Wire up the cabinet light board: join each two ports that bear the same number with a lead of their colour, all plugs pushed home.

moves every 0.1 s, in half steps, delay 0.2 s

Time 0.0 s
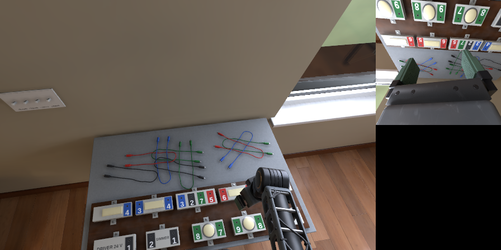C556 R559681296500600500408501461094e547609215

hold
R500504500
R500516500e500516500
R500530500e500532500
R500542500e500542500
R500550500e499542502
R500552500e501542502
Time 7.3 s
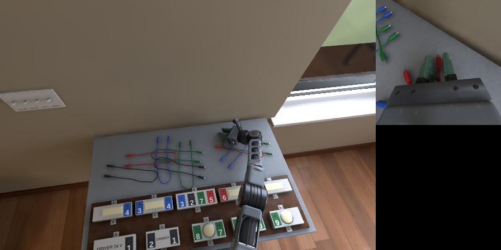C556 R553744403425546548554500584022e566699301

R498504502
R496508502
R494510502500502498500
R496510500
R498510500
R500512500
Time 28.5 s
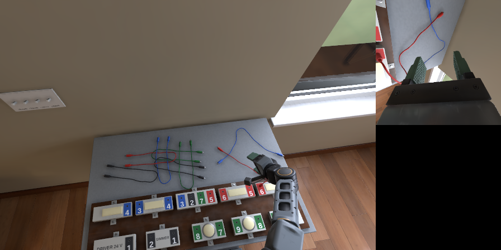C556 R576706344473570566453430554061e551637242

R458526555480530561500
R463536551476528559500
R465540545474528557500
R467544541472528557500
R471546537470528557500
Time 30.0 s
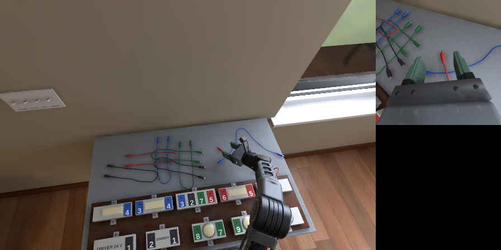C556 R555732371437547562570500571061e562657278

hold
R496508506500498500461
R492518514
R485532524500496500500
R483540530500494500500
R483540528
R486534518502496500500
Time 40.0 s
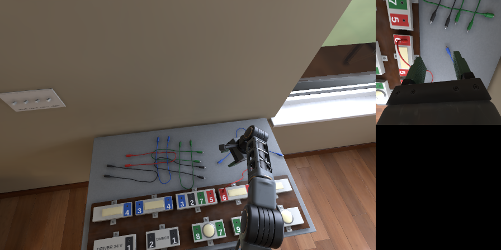C556 R550714350457590491464492593061e552649271

R503556536473500549500
R501554528479498543500
R500550518485496538500
R500536508489496528500
R500522504494496518500
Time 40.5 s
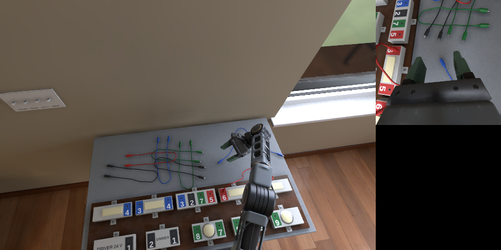C556 R551728360423557473466500594061e563679294

R500508502
hold
hold
hold
R496514500500502500462
R492530500
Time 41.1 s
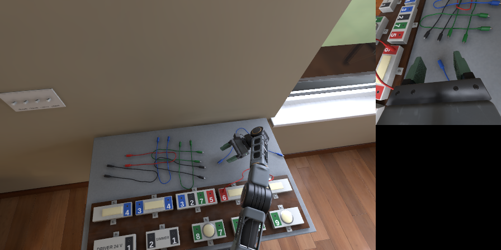C556 R551732361418547468464500593061e566691299

R490542500
R488548498500502500500
R490544496
R492534496
R494522496
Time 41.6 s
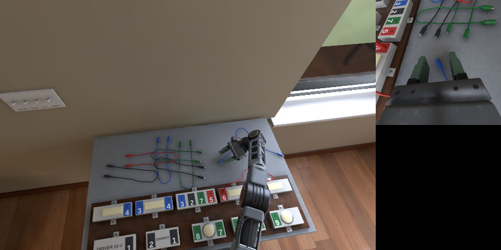C556 R549741361417547470466500594042e566692299

R498514498
hold
R500502500
R500502500500500500477
hold
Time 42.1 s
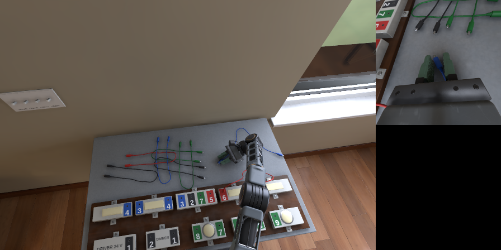C556 R548746360417547470466500594023e565694300

hold
hold
hold
hold
hold
hold
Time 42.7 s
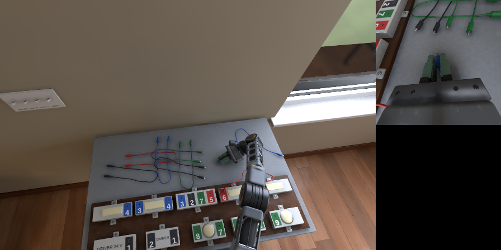C556 R548746360417547470466499594011e565694300

R500494500
R500484500500500498500
R496460508508500492500
R492438518514500484500
R487416532525502475500
R483400544535502469500
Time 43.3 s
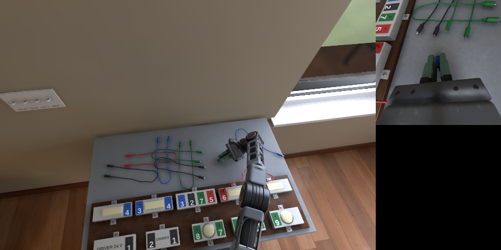C556 R547740362419551472466497594011e565690299

R479388549543502465500
R479384551547504465500
R481380549549506467500
R481378549551506469500
R481376549553506471500
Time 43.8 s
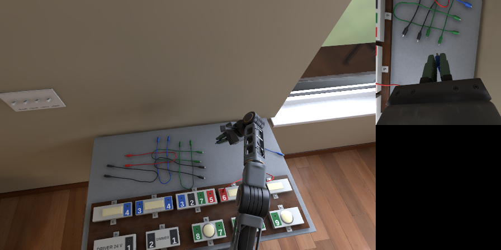C556 R542711374438579498464474590011e556673293

R483374548553506473500
R487372542551508475500
R489370536551510479500
R493366530553510481500
R495364526553510481500
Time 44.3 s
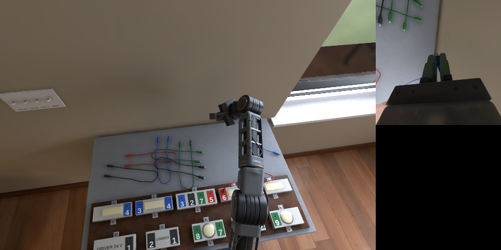C556 R537676386461582542459444571011e549661285

R495372520548510483500
R496384518544508487500
R498416512532506491500
R500450508520504495500
R498478504
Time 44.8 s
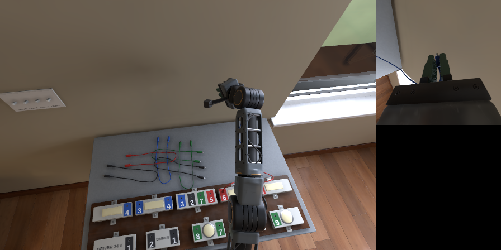C556 R536642391477559578454423545011e545656280

hold
R500502500500500500500
hold
hold
hold
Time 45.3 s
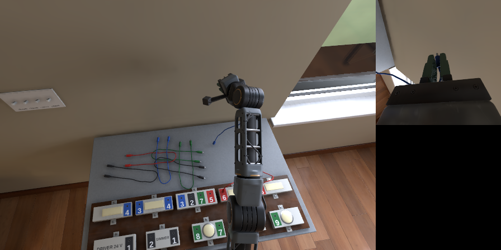C556 R536638392479554581453422540011e544656280

hold
hold
hold
hold
hold
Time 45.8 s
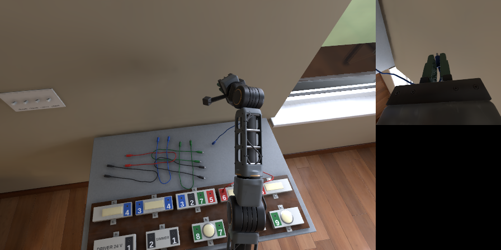C556 R536638392479554581453422541011e544655280

hold
hold
hold
hold
hold
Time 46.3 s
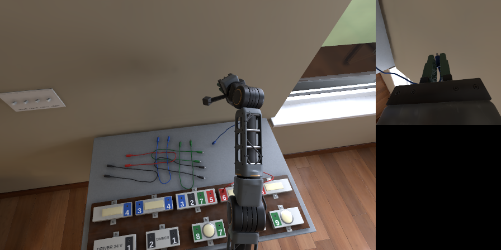C556 R536638392479554581453422541011e544655280

hold
hold
hold
R498500492498500500500
R496502482496502498500
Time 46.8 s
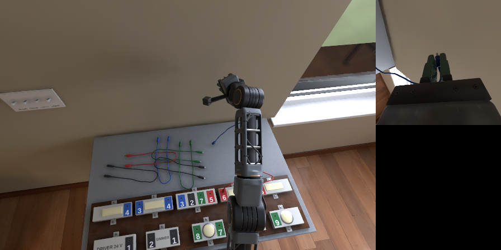C556 R536638392479554581453422541011e544655280

R491502462492504496500
R486504442486504496500
R482504421484504494500
R480506409486504492500
R477512399488504490500
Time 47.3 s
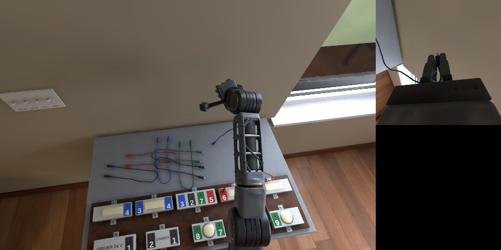C556 R534639382483561577452426547011e542648270

R471520401488502488500
R464540415486500488500
R454564431482496488500
R441584446480492485500
R431594456480488485500
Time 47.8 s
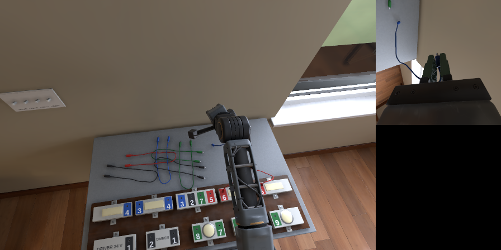C556 R525646357491570571446437556011e540637244

R423592456480484485500
R417586450482482484500
R413580446486480484500
R411578446488476484500
R412576444490474482500
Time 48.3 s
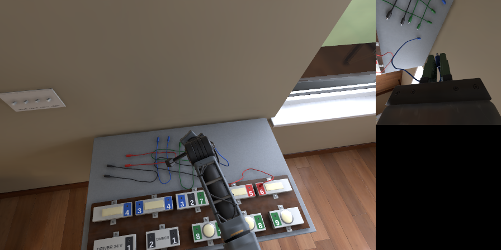C556 R505670343495582557430456556011e539636237

R412576444490476482500
R412574442492474482500
R412572440494472482500
R414568434496472482500
R416566432498472484500
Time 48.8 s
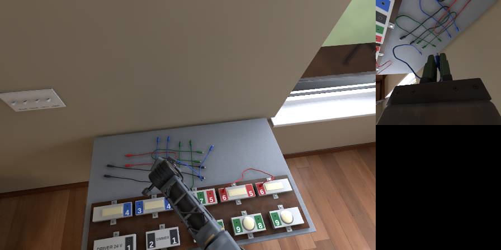C556 R480691328497587549412474540011e535637238

R416566430498470484500
R420568434500470482500
R428574438500474482500
R438578444500476484500
R457574461500482488500
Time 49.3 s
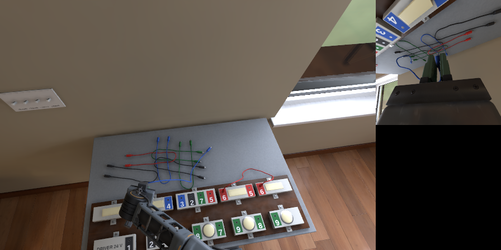C556 R457710309499587549401491515011e525638240

R475564475500490492500
R488544488500494496500
R496524496
R500510500
hold
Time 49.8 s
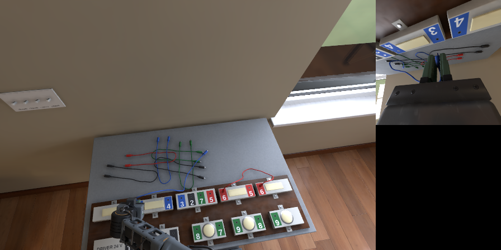C556 R449727301501587549400500502011e514642242

hold
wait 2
R500516502
R500532502
R500534502
R500526500
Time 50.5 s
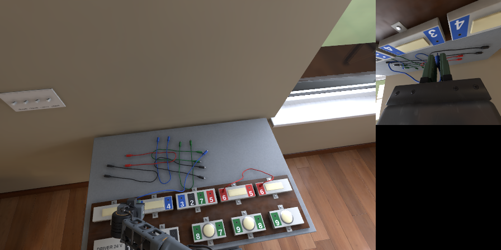C556 R448729301501587549400500503011e512643243

R500520500
R500518500
R500516500
R500514500
R500514500
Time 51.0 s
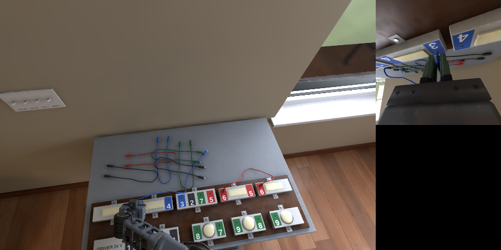C556 R448736302501587549400500503011e509645245

R502514500
hold
hold
R502510500498514498500
R502514500498524498500
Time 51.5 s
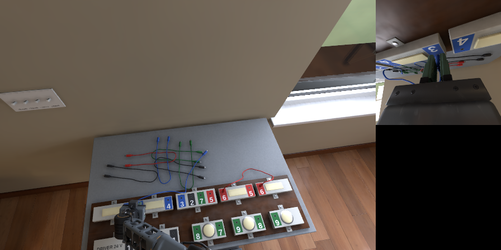C556 R448737302500587550400499502011e509645245

R502516500498528498500
R502516500498524498500
R502516500498506498500
R504516500498484500500
R506518500496474500500
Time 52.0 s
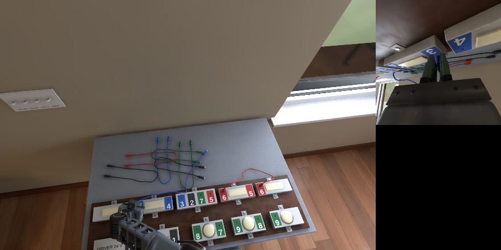C556 R447738302510587549402500520011e505648246

R506518500496474498500
R504518500496484498500
hold
hold
R502510500496500498510
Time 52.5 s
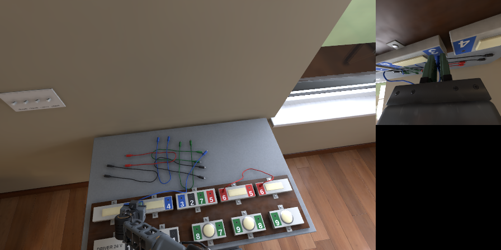C556 R448738302501586550400499503011e508646245

R502504500
R502502500
R502500498
R502494498
R500486496
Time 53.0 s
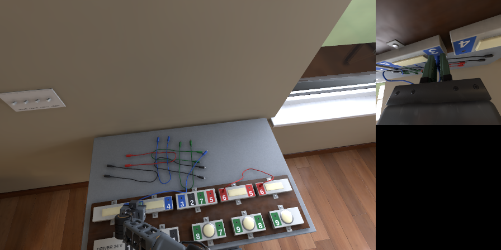C556 R448738302501587550400500503012e508646245

R498472492
R500460488500498498500
R508452486502490494500
R520448487504480488540
R538448489507466478540
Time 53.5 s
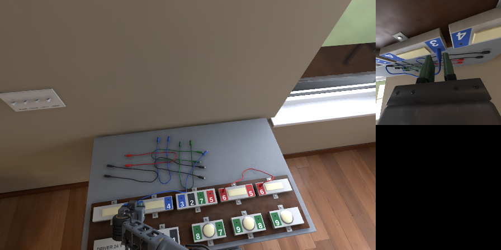C556 R449731300502587549400501502021e511644243

R554452493509454468540
R566456504511448462540
R574458514513448456533
R579462524513450452500
R579468532511452448500
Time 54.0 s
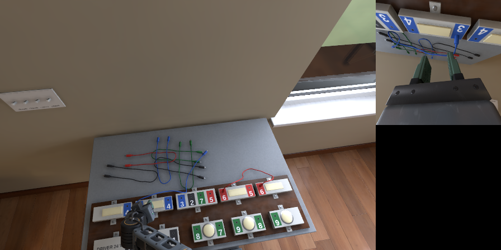C556 R462718298504582558411529465042e525638236

R581472540508456444500
R581478548506460442500
R579484554502464440500
R574490558500466438500
R568494562496468436500
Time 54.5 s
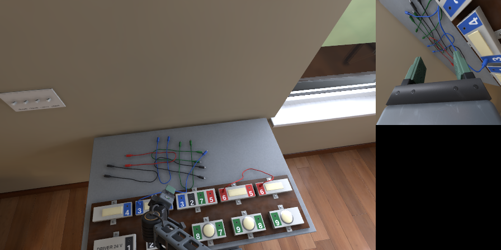C556 R484710309516572568458567439062e537636231

R564500566490472436500
R560506570486472436500
R554510570484472436500
R548514571482474437500
R540520573478474437500
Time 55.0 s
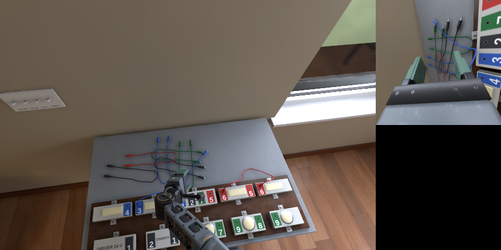C556 R502710326537562570521568429062e534636236

R534526573476474439500
R526528571474474441500
R518530567473474445500
R510530558477476453500
R505524540483482466500
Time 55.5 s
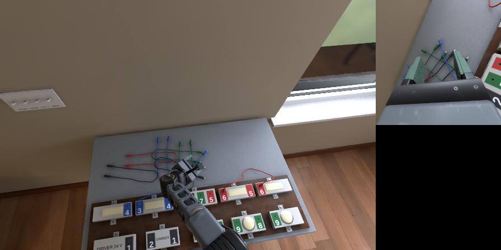C556 R512715345552552568567524430062e525641252

R501516524489490480500
R500508512496494492500
R500502504500498498500
hold
hold
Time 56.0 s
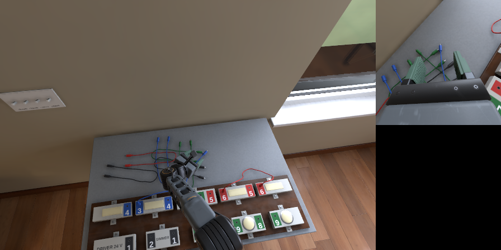C556 R513720353556547569578500437062e521646262

R504508506496500504460
R512514514492502508500
R521524525488504514500
R529534533485502520500
R533538537483502524500
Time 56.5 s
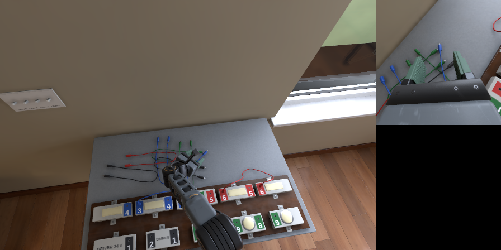C556 R515722356555552566577500436059e522647263

R535538539485502526500
R535540541487500528500
R535542543489498530500
R537540545495498530500
R537540545497498528500
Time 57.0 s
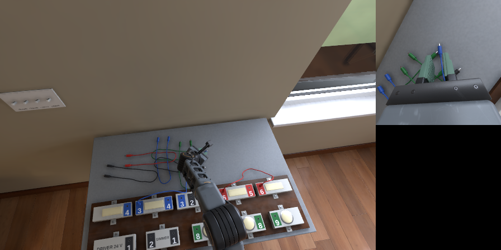C556 R524733366540572556575509435022e526650271

R531538539499498522500
R521536529502498516500
R512530514
R504524504
R500518498
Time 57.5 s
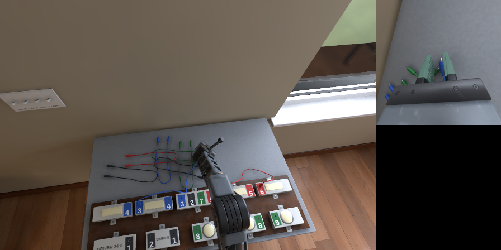C556 R532744376524580556573524436022e533656280

R500514498
hold
hold
R498504500500500502478
hold
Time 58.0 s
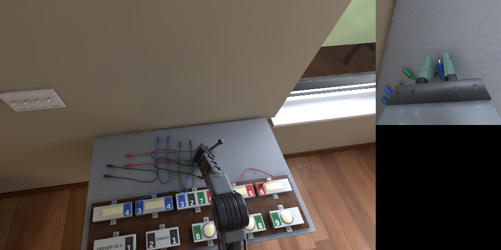C556 R532747377524579556573524436022e533658281

hold
hold
hold
hold
R500502502
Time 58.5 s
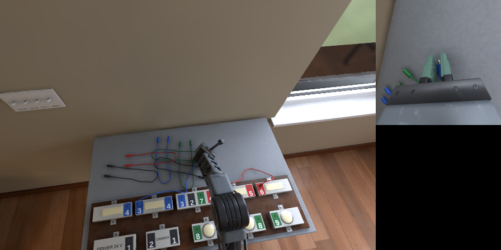C556 R532747376523580556573524436012e533658281

hold
hold
hold
hold
R500494500
R500482502502502500500
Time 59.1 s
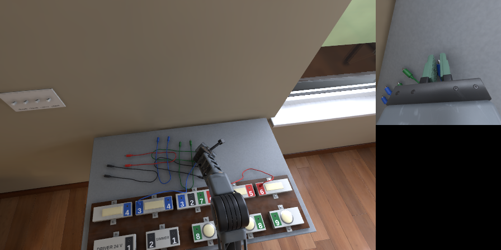C556 R532747376523580556573524436011e533658281

R504458502506506500500
R510440500508508500500
R518442496506512502500
R528462495504516502500
R532504497498518500500
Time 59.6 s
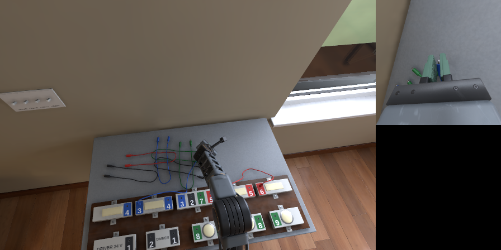C556 R534737377525577558570528434011e533654278

R534538501492516498500
R536550511492512498500
R535542519494506500500
R531530521
R524520517
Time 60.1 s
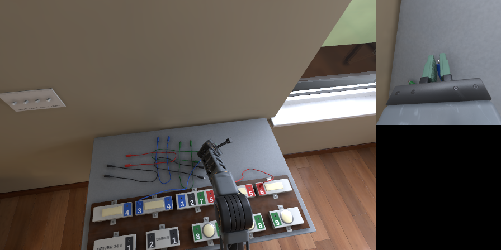C556 R543742378533579551560525424011e535656280

R514514508
R504510504500500500515
hold
hold
hold
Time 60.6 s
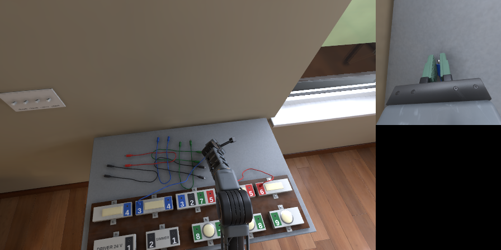C556 R547747381533580550560524423011e537661285

hold
hold
R500500498
R500494498
R498482498500502496536
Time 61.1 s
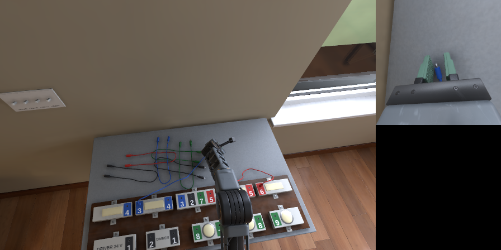C556 R547746381533580551560524423026e537661285

R490456492502504482500
R478436483503506466500
R461438471507506450500
R449454463512506440500
R455478469511504448500
